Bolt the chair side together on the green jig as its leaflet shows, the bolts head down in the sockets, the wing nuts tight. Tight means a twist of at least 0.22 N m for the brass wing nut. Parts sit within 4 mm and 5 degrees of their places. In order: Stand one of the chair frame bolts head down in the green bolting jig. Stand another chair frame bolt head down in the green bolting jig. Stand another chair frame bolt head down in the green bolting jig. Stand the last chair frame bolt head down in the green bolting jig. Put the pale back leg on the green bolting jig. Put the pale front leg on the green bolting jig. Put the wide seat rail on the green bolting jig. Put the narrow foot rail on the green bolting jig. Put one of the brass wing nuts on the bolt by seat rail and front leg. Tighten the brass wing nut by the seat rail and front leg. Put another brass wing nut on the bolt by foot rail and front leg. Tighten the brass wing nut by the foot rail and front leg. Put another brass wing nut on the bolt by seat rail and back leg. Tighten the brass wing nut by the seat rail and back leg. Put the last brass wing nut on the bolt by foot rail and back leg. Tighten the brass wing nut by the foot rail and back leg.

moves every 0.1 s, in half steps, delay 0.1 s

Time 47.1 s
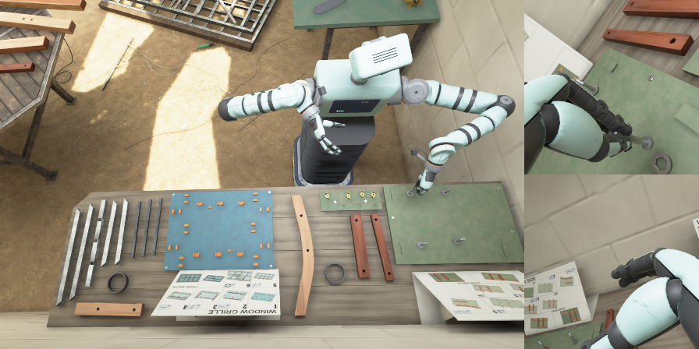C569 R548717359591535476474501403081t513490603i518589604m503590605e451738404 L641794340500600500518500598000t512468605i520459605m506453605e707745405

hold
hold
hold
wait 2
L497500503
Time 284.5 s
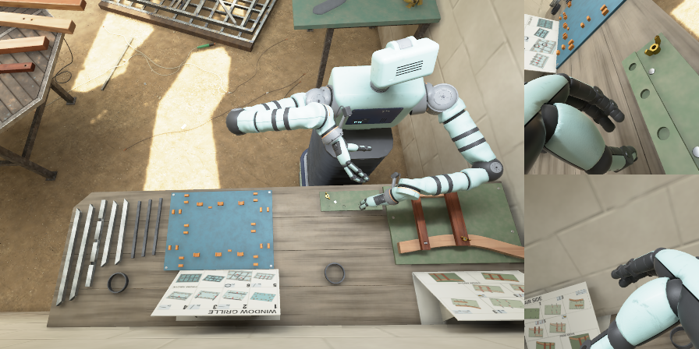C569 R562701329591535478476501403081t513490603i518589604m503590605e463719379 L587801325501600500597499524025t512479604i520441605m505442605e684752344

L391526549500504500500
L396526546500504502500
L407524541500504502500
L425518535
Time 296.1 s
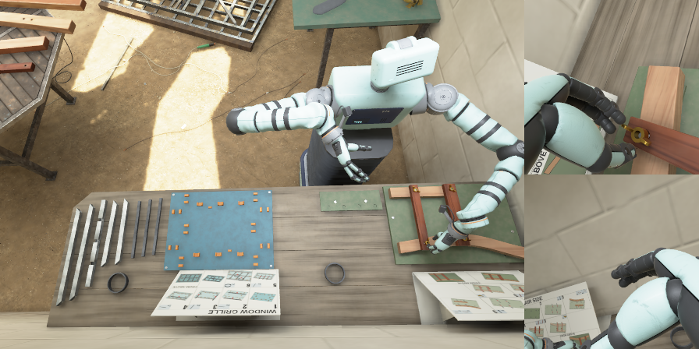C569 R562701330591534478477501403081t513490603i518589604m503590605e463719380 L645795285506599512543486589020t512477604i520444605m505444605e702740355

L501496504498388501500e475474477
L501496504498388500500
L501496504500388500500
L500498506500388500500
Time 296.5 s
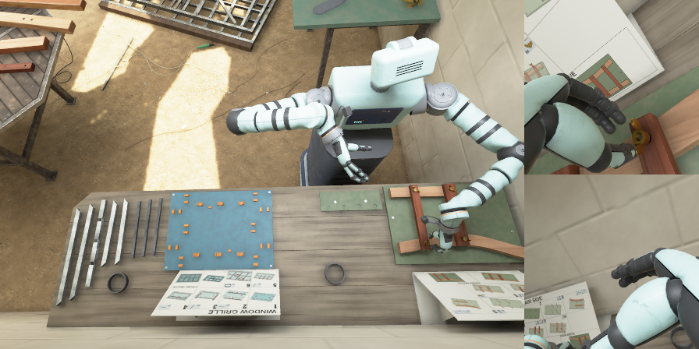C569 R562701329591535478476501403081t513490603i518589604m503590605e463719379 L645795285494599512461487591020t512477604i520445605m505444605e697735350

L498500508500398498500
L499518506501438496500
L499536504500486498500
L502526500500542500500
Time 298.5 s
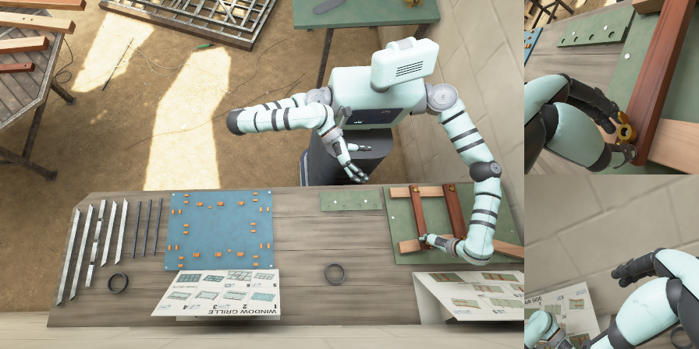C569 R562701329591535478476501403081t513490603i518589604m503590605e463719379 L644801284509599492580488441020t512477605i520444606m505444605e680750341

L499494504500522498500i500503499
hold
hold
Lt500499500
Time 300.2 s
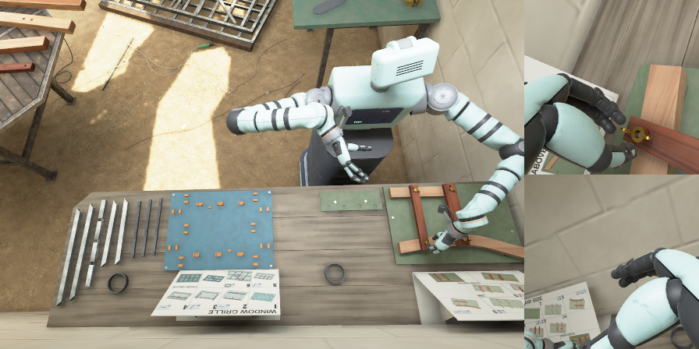C569 R562701330591534478477501403081t513490603i518589604m503590605e463719380 L645795285506599512540486591019t513477604i520445605m505444605e701736355

L501496504500388500500
L499496506500388500500
L499496506499388498500
L499496506499386498500
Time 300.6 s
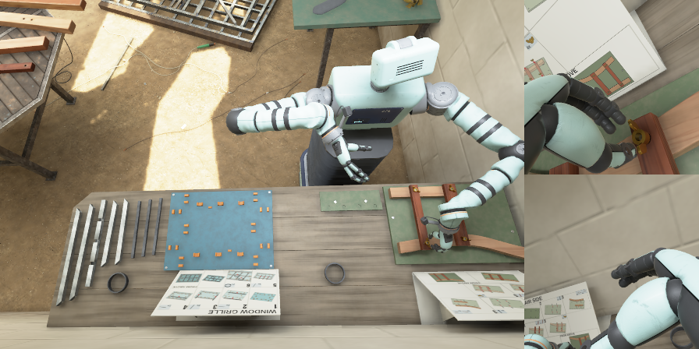C569 R562701329591535478476501403081t513490603i518589604m503590605e463719380 L645795285493599512458487590019t513477604i520445605m505444605e694731349

L499508506500412498500
L499530506500460498500
L501532502500516498500
L504516501502570499500e540524520
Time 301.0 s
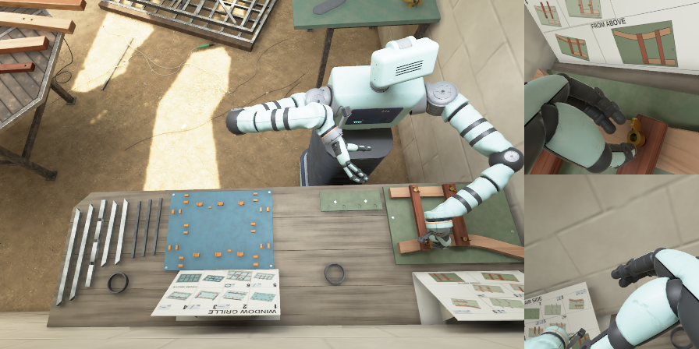C569 R561701329591534478476501403081t513490603i518589604m503590605e463719380 L645798286489599506414487549019t513477604i520445605m505444605e684729342

L504502499500602500500e558520533
L502498499500612502500
L500496500500614502500t499500500
L500496500500614502500t498500500
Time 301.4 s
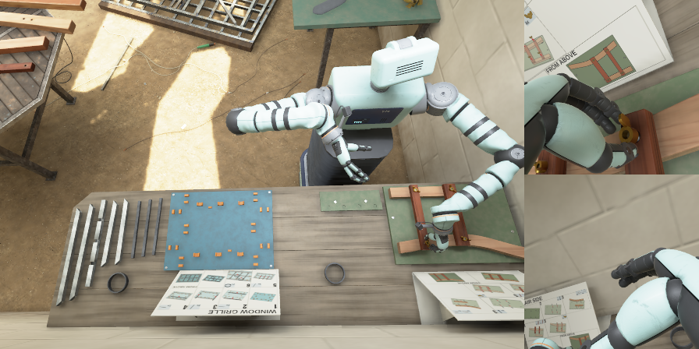C569 R562701330591534478477501403081t513490603i518589604m503590605e463719380 L645801285495599512463487592020t514477604i520444605m505444605e694734348

L499498498500614500500
L499498498500614502500i500501500
L498496500500614502500t497499500
L498496500500612502500
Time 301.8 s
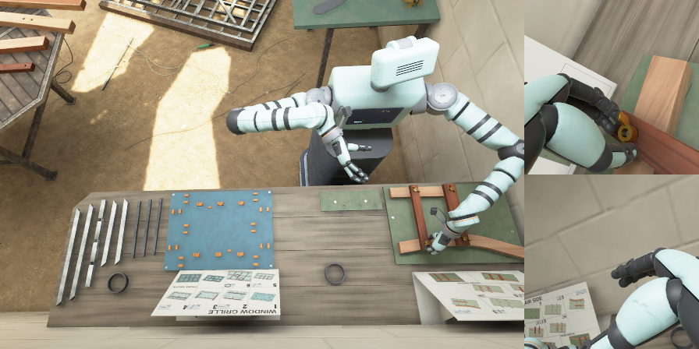C569 R562701329591534478476501403081t513490603i518589604m503590605e463719380 L645801285507599512546486588021t514478604i520444605m505444605e701738354

L498496501500612502500
L495496503501614502500
L495496503501614502500i500502500
L495496505501614502500
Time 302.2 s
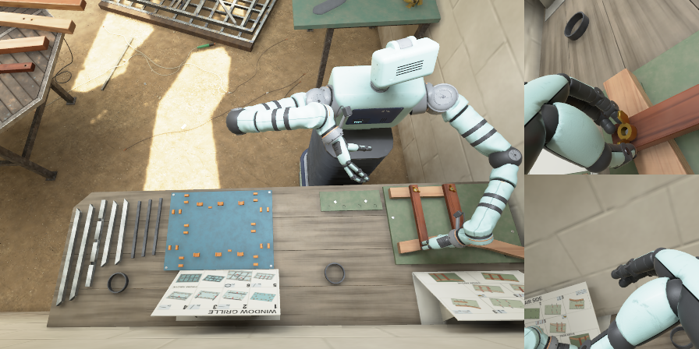C569 R562701329591535478476501403081t513490603i518589604m503590605e463719380 L645801284513599503597487522020t512477605i520443605m505444605e695746350

L495496505500614500500
L496496507500614500500
L498494508500588500500
L499494504500542498500t500499500i500502499
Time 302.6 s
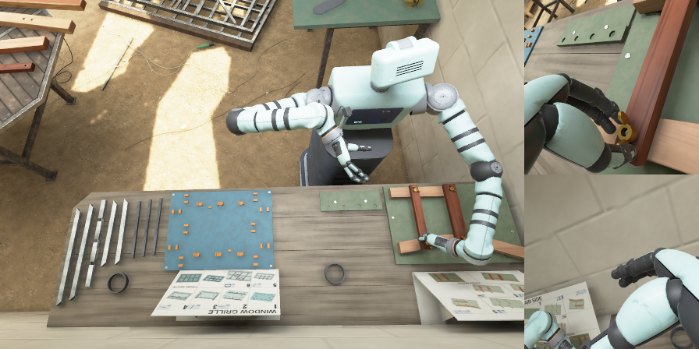C569 R562701329591535478476501403081t513490603i518589604m503590605e463719380 L644801284509599493580488441020t512477605i520444606m505444605e678748340

hold
hold
Lt500499500
hold
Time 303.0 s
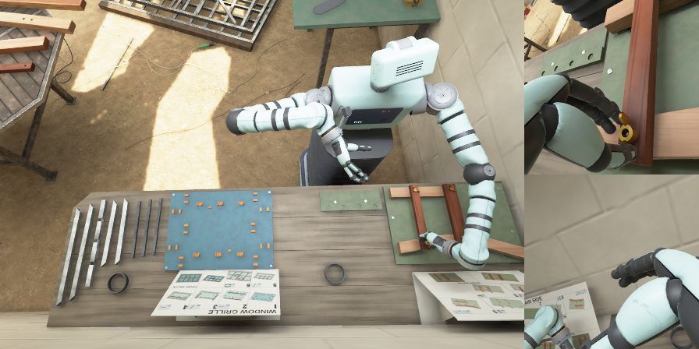C569 R562701330591534478476501403081t513490603i518589604m503590605e463719380 L643800284509599491567488427020t512477605i520445605m505444605e673748338

L501496504500492500500
L501486502500452500500t500499499e538492514
L502476500498410500500i500501500e573486529
L504472501498392501500t501500500i500499501e585486538
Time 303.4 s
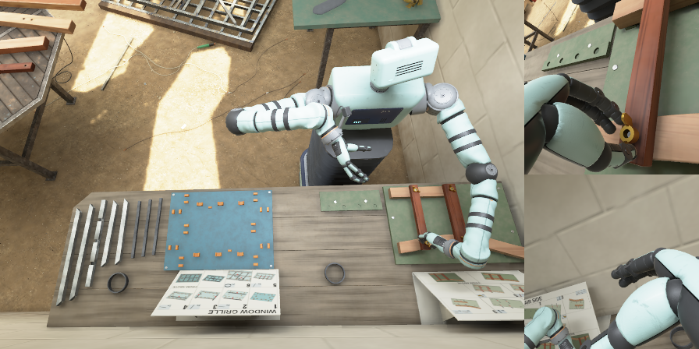C569 R561701329591534478477501403081t513490603i518589604m503590605e463719380 L643799284511599493578487439019t512477605i520446605m505444605e677747340

L506474501500388502500e580482543
L506482500500386502500i500499500e568478542
L504492499500386502500e558472541
L504496501497386503500
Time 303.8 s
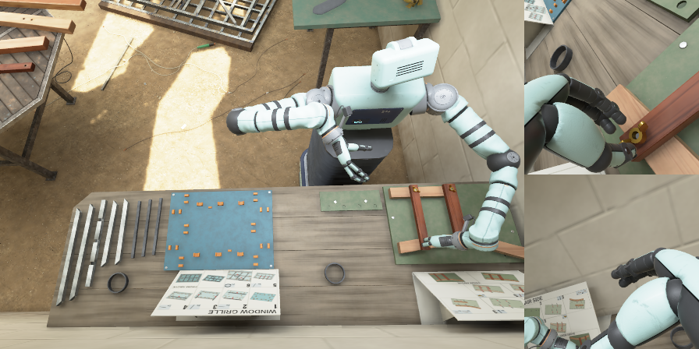C569 R562701330591535478477501403081t513490603i518589604m503590605e463719380 L644795284514599503597486518020t513477605i520445606m505444605e695742349

L503496503498388501500
L503494505500388502500
L503496505498388501500
L503496505498388501500
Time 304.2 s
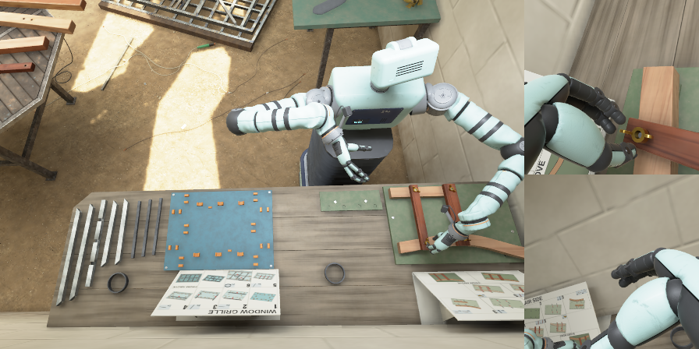C569 R562701330591534478477501403081t513490603i518589604m503590605e463719379 L645795285507599512550486586020t513477605i520445605m505444605e701734354

L501496504498388500500
L500498506498386500500
L500498506498386500500
L499496506500388498500
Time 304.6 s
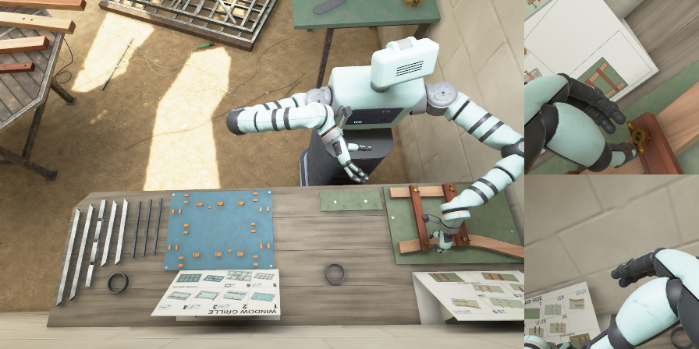C569 R562701329591535478476501403081t513490603i518589604m503590605e463719379 L645795285495599512467487594020t513477605i520445605m505444605e695729350

L499498506500396498500
L499518506501436496500
L499536504501486496500
L502526500500544498500
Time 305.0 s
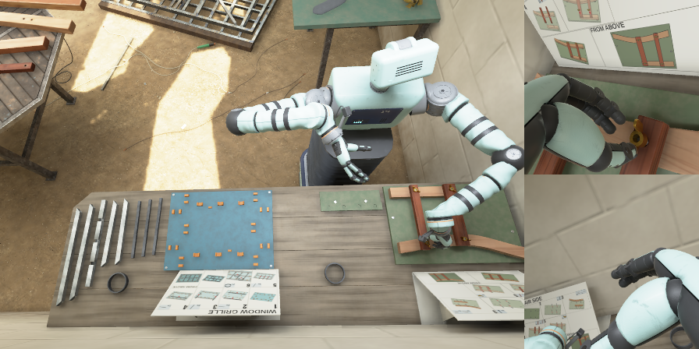C569 R561701329591534478476501403081t513490603i518589604m503590605e463719379 L645797286489599506414487550020t513477605i520445605m505444605e683726342

L504506499502590500500e555520528
L504498501501610502500
L502498500500614502500t499500500
L500498498500614502500
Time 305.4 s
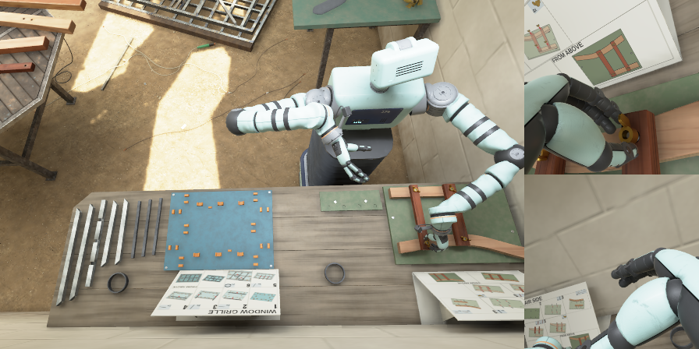C569 R562701329591534478477501403081t513490603i518589604m503590605e463719380 L645801285494599512453487587020t514477605i520444605m505444605e692731347

L499496498500614500500
L498496500500614502500
L498496500500614502500t498499499i500501500
L498496500500614502500
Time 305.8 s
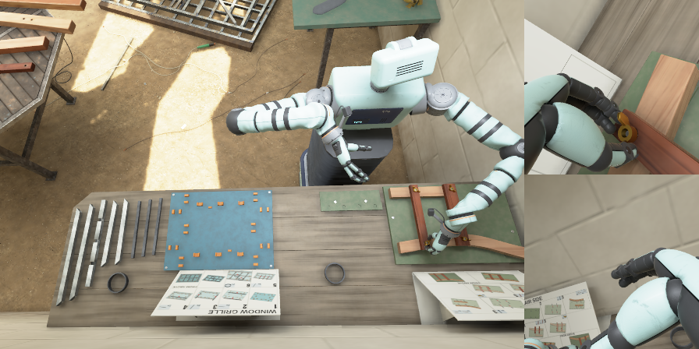C569 R562701329591534478476501403081t513490603i518589604m503590605e463719379 L645801285505599513536486592021t514477605i520444605m505444605e700735353

L498496501500614502500t498499499i500502500
L496496501499614504500t497500500
L495496503501614502500
L495496505500612502500
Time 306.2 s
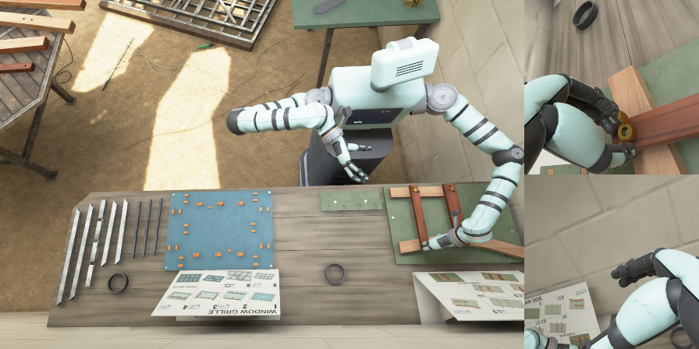C569 R562701330591535478476501403081t513490603i518589604m503590605e463719379 L645801284513599504594487532020t513477604i520443606m505444605e697743351

L497496505500612502500i500503500e419510453
L497496505500614500500
L497496505500606498500t500499500
L499496506500566498500i500502499
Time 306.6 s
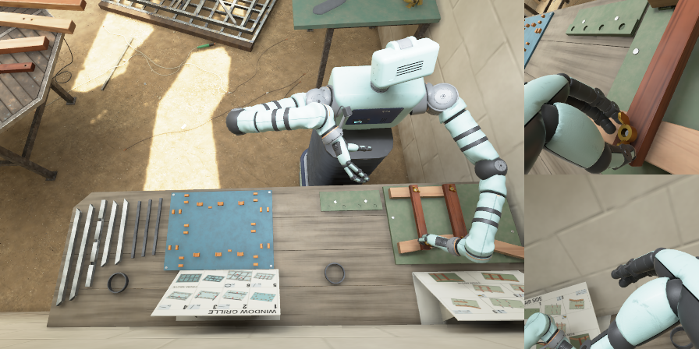C569 R562701329591534478476501403081t513490603i518589604m503590605e463718380 L644801284510599493585488449021t511478604i520444606m505444605e681747341

hold
Lt500498500
hold
hold
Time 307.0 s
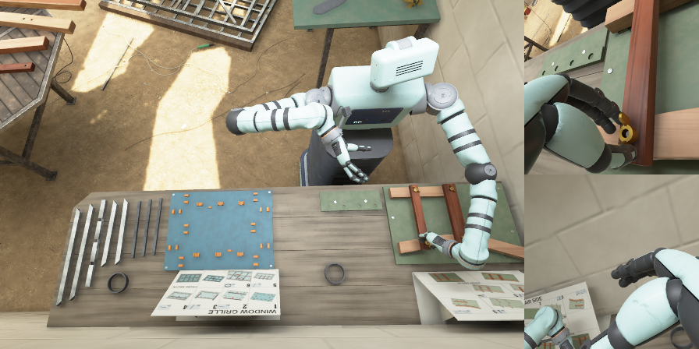C569 R562701329591534478476501403081t513490603i518589604m503590605e463719380 L643801285508599491567488427020t512478605i520445605m505444605e674747338

Lt500498499
L501496504t501498499
hold
L501496504
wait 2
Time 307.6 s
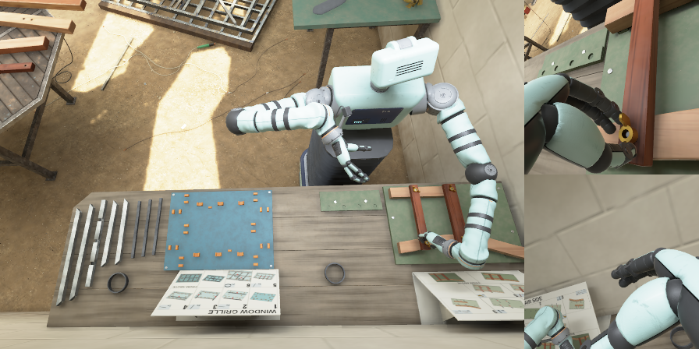C569 R562701329591534478476501403081t513490603i518589604m503590605e463719380 L643801285508599491568488427019t513476604i520445605m505444605e674747338

L501486502500454500500
L502476500500404500500
L504470501500388500500t499500500i500499500
L506470500500388502500t500501500
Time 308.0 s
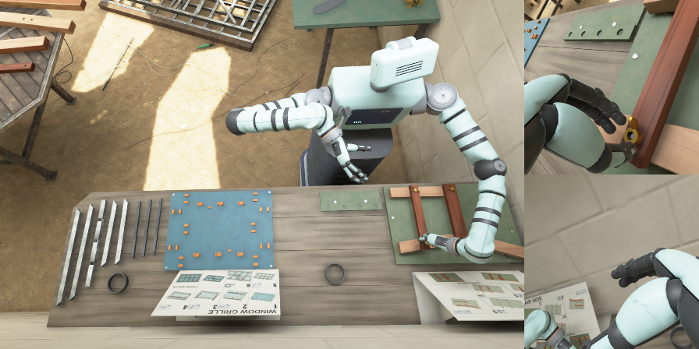C569 R561701329591534478477501403081t513490603i518589604m503590605e463719380 L643798284513599496593487465018t513476604i520446605m505444605e682746342

L506482500498388501500
L504492501498386501500
L504496501500386502500
L503496503500386502500
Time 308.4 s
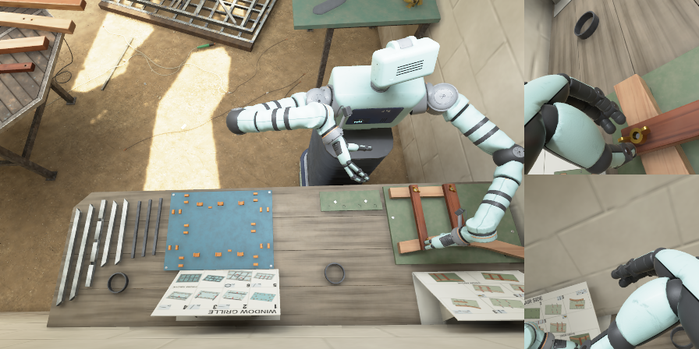C569 R562701330591534478477501403081t513490603i518589604m503590605e463719380 L645795284513599507587486548019t513477604i520445605m505444605e698741351

L503496505498388501500
L503496505498388501500e495460497
L503496505498388501500
L501496504498388500500
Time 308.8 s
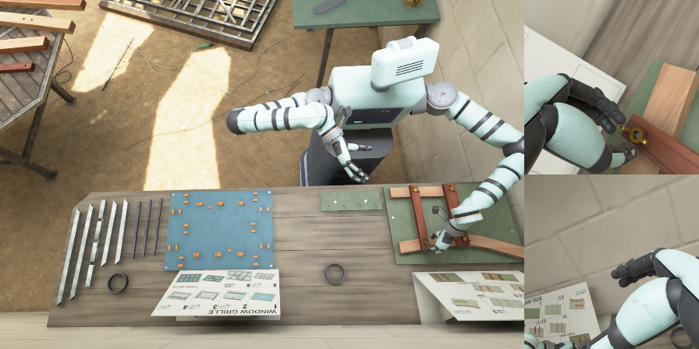C569 R562701330591535478477501403081t513490603i518589604m503590605e463719380 L645795285503599513520486597020t513477604i520445605m505444605e701732354

L501496504498386500500
L501496504499386498500
L500496506500388498500
L499498506500396498500
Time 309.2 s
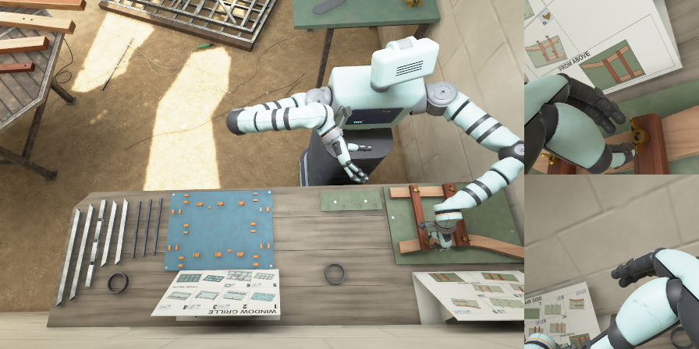C569 R562701329591535478476501403081t513490603i518589604m503590605e463719379 L645795286491599510439487578020t513477604i520445605m505444605e692727347

L499518504500436498500
L499534504500486498500
L501526502500544498500e519522507
L504508499500590500500e550518525
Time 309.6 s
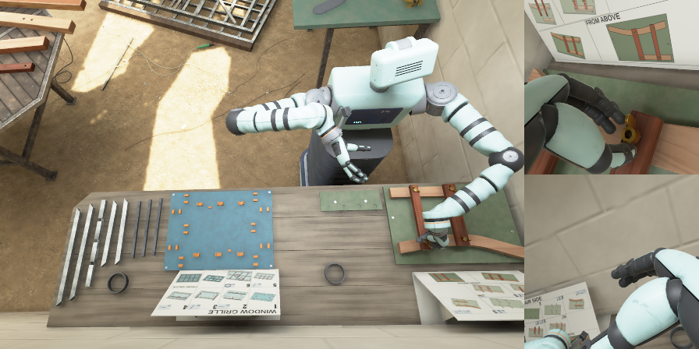C569 R561701329591534478476501403081t513490603i518589604m503590605e463719379 L644800286489599507418487555020t513477604i520445605m505444605e683727342

L502498499500610500500
L502496500500614500500
L500496500500614500500t499500501
L499496498500614502500
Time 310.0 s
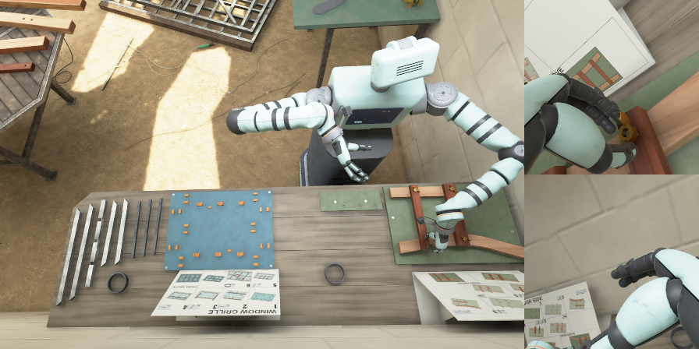C569 R562701330591534478477501403081t513490603i518589604m503590605e463719380 L645801286499599513484487598020t514477604i520444605m505444605e695731349

L499496498500614502500t499498500i500502500m500501500
L498496500500614502500t500493498i500504499m500503499
L496496499500614502500t500494498
L496496501500612502500t500496499m500503499
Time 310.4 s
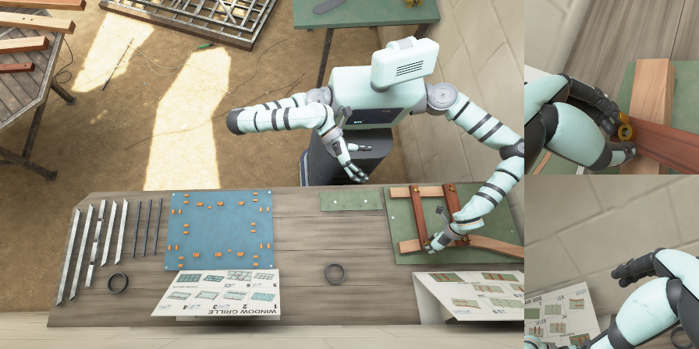C569 R562701329591534478476501403081t513490603i518589604m503590605e463719380 L645801285509599510564486576017t514475604i520444605m505446605e700735354

L495496503501612502500t499499500i500502500m500501500
L495496503501614502500t499501500
L495496505500614502500i500501500m500499500
L497496505500612500500m500499501
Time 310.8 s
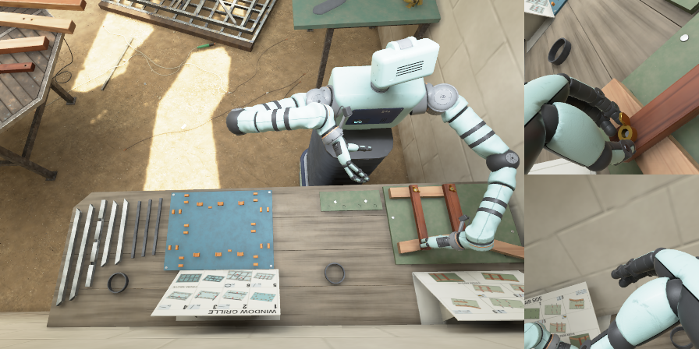C569 R562701329591535478476501403081t513490603i518589604m503590605e463719380 L644801284512599500599488500015t514474604i520445605m505447604e693745348

L497496505500612498500t499501501
L499496506499606498500
L499496506499566498500
hold
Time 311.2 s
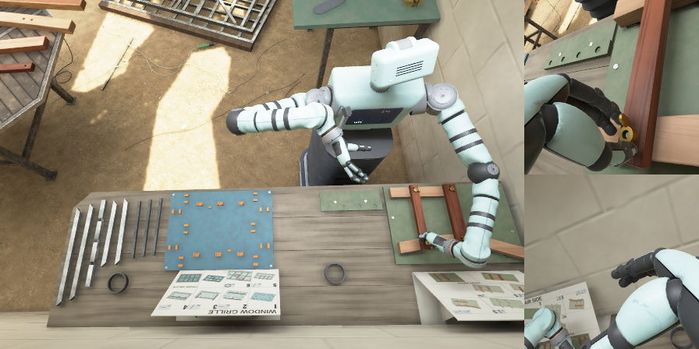C569 R561701329591534478476501403081t513490603i518589604m503590605e463719380 L643801285508599491570488430018t514476605i520445605m505446605e677747339

Lt499499499
L503496503500500498500m500499500
hold
Lt499500500
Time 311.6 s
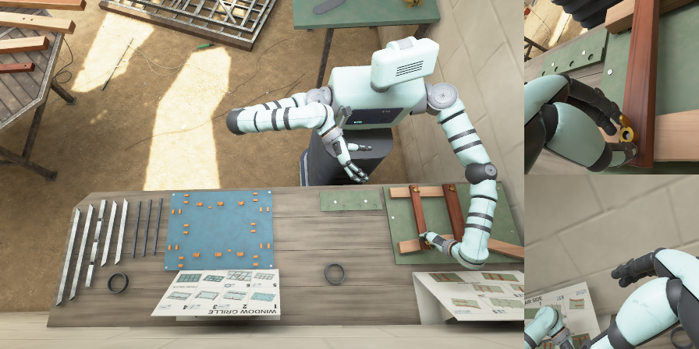C569 R562701330591535478476501403081t513490603i518589604m503590605e463719380 L643801285508599491567488427018t514476604i520445605m505446605e674747338

L501496502500492500500
L502486500498452500500
L502478500498410500500
L504472501500392500500i500499500m500499500
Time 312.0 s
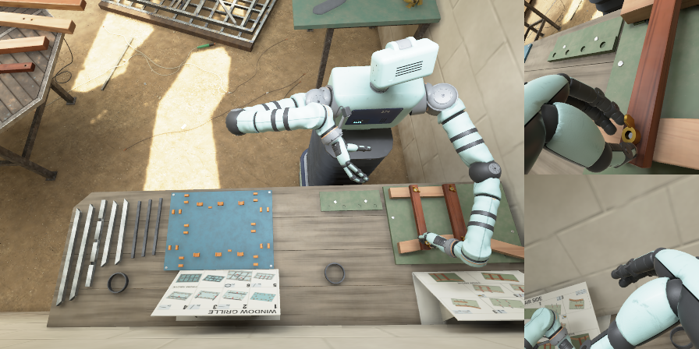C569 R561701329591534478477501403081t513490603i518589604m503590605e463719380 L643799285511599493583487446018t513477604i520446605m505445605e678747340

L506472500500388502500
L506482500498386501500
L506492501500386502500
L504494501500386502500
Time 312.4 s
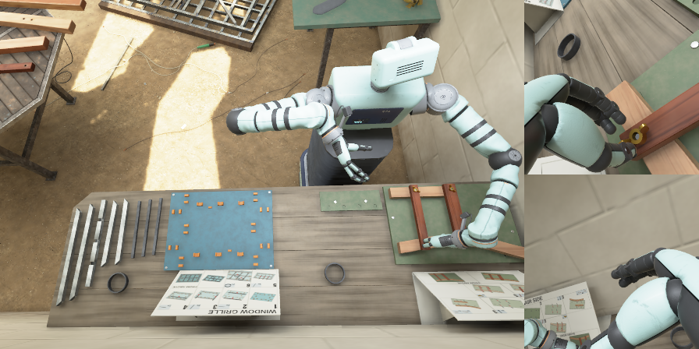C569 R562701330591534478477501403081t513490603i518589604m503590605e463719380 L644795284514599504595486528019t513476604i520445605m505444605e695743349

L504496501498388501500
L503496503498388501500
L503496505498388501500
L502496507498388501500
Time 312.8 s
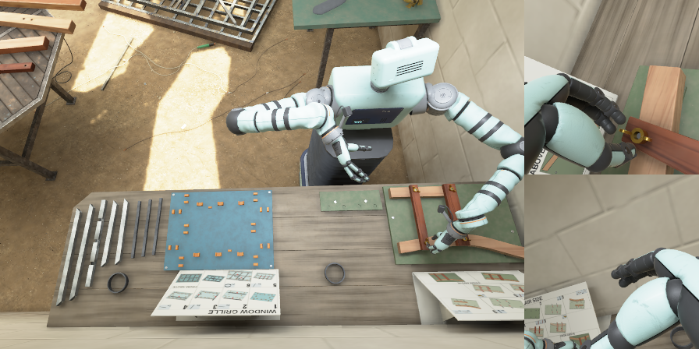C569 R562701330591534478477501403081t513490603i518589604m503590605e463719379 L645795285506599513540486591019t513476604i520445605m505444605e701735354

L501496504498388500500
L501496504499388498500
L501496504499386498500
L500496506500386498500e430472458
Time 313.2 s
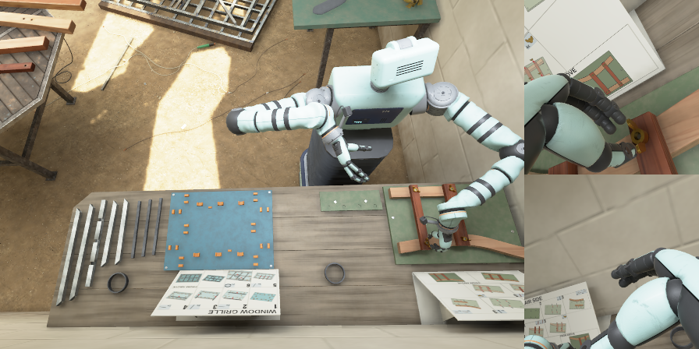C569 R562701329591535478476501403081t513490603i518589604m503590605e463719379 L645795286494599512457487590019t513476604i520445605m505444605e695730350

L499500506500396498500
L499518504499436498500
L501534504500486498500
L501526502500544498500
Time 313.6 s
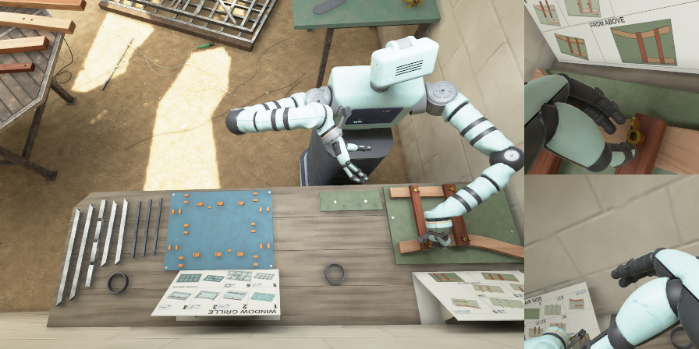C569 R561701329591534478476501403081t513490603i518589604m503590605e463718380 L644798286489599506414487550019t513476604i520445605m505444605e683726342

L504508499500590500500
L504498499500610500500
L502496500500614500500
L498496500500614500500t499500500
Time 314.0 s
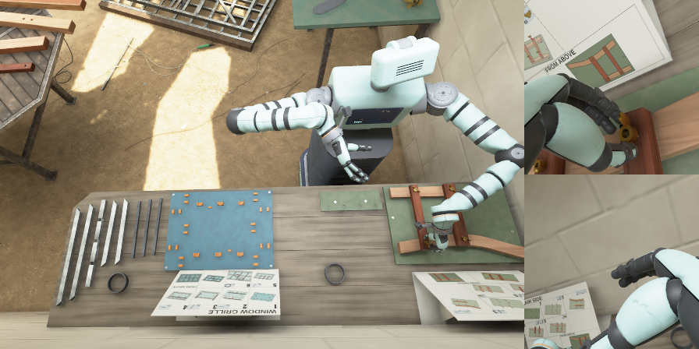C569 R562701330591534478477501403081t513490603i518589604m503590605e463719380 L645801286496599512463487592020t514477605i520444605m505444605e692732347

L498498500500614502500
L498498500500614502500
L498496500500614502500t499500500
L496496499500614502500t499500500i500502500
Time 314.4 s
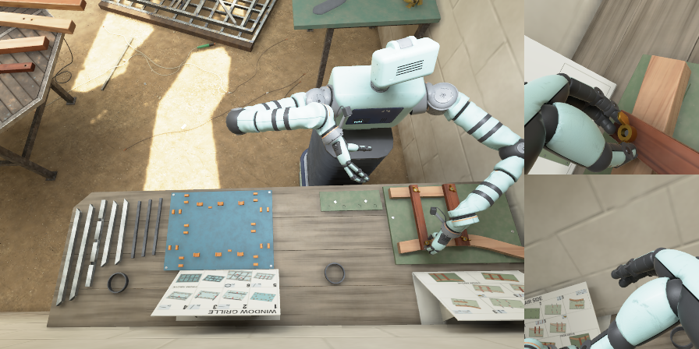C569 R562701329591534478476501403081t513490603i518589604m503590605e463719380 L645801285507599512546486588020t513477605i520443605m505444605e700736354

L496496499500612502500
L496496501500612502500t498500500
L495496503500614502500i500502500
L495496505500614500500
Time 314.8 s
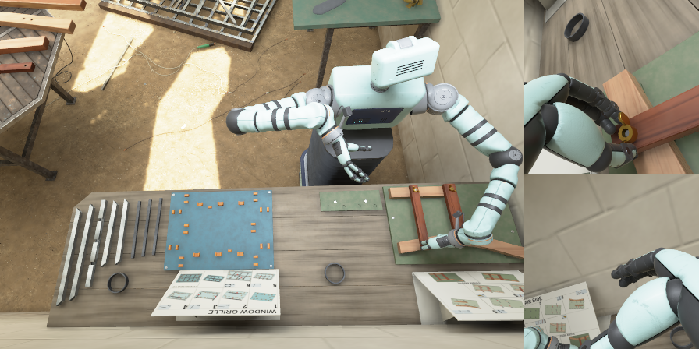C569 R562701329591535478476501403081t513490603i518589604m503590605e463719380 L644801284512599503597487522021t513478605i520444606m505444605e697744351

L496496507500614500500
L496496507500612498500t499499499
L499496506500604498500i500502499
L499496504500566498500
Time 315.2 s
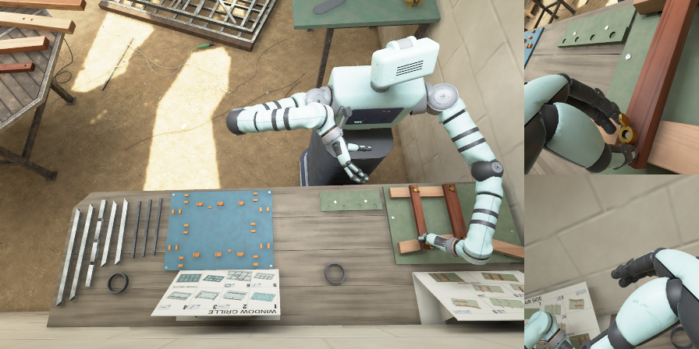C569 R562701329591535478476501403081t513490603i518589604m503590605e463718380 L643801285509599493580489441021t512478605i520445606m505444605e681748341

Lt500498499i500501499
L501494504499504498500
hold
Lt500498500
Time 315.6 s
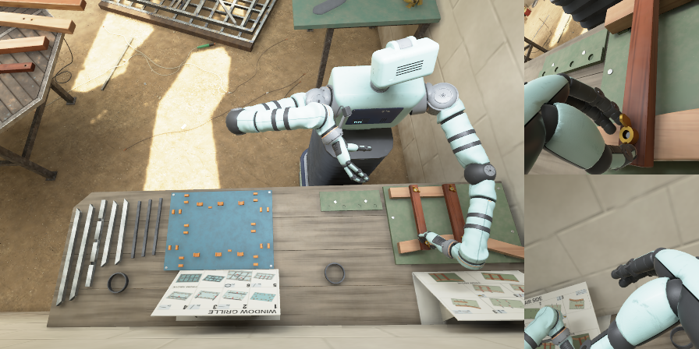C569 R562701330591534478476501403081t513490603i518589604m503590605e463718380 L643801285508599491567488427020t512478604i520445605m505444605e674748338

L501496502500492498500e502492500
L502486500500452498500
L502476499498408500500i500500501
L504472501498390500500i500499501
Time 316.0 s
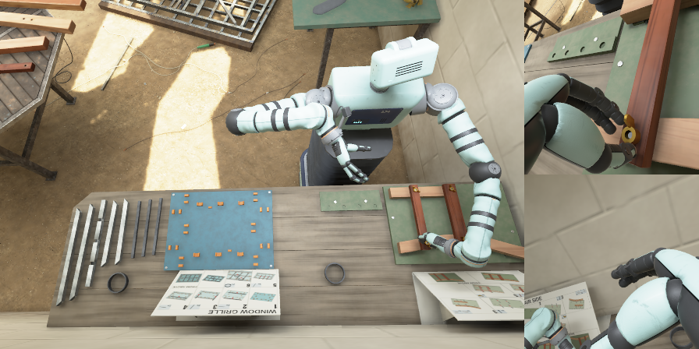C569 R561701329591534478477501403081t513490603i518589604m503590605e463719380 L643799284511599493583487446019t513476604i520446605m505444605e678746339

L506472501500388502500t500501501
L506482500500386502500e568472542
L506492500500386502500e556464539
L504496501498388501500
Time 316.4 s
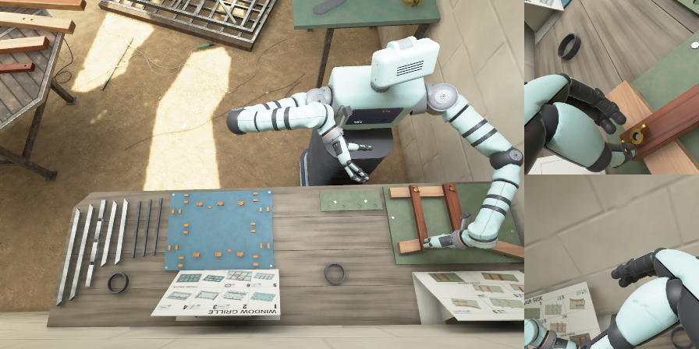C569 R562701330591535478477501403081t513490603i518589604m503590605e463719380 L644795284514599504595486528020t512477605i520445606m505444605e695742349

L503496503498388501500
L503496505498386501500
L503496505498388501500
L503496505498388501500
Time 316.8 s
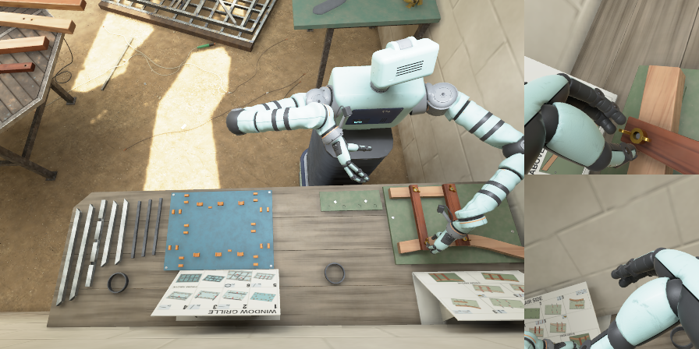C569 R562701330591534478477501403081t513490603i518589604m503590605e463719379 L645795285506599513540486591020t512477605i520445606m505444605e701732354

L501496504498388500500
L501496504499388498500
L501496504499388498500
L501496504500388498500e430472460
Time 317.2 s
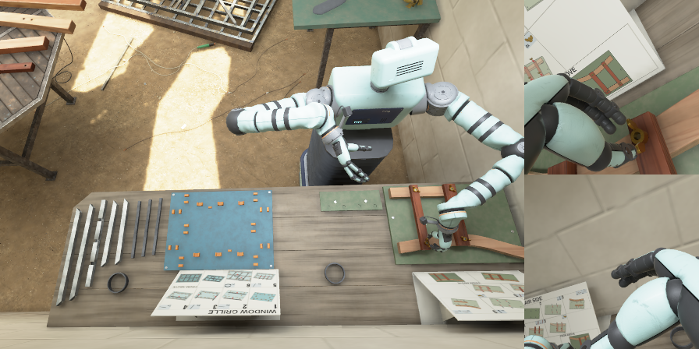C569 R562701329591535478476501403081t513490603i518589604m503590605e463719379 L645795286494599512457487589020t512477605i520445606m505444605e694727349

L499500506500396498500
L499518506499434496500
L499534504500486498500
L502524500500546500500
